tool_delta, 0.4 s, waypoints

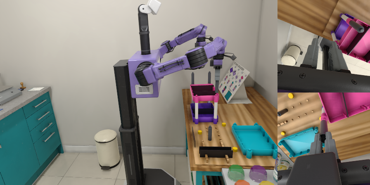R 462 398 1268, -1 100 0, 34 0 94, 11. L 467 333 1652, 0 100 -1, 9 -1 -100, 25. Base. Camera 1550, -3 33 94, 100 9 0

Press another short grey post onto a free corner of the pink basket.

R500501502500500500489 L500501500 B500500500
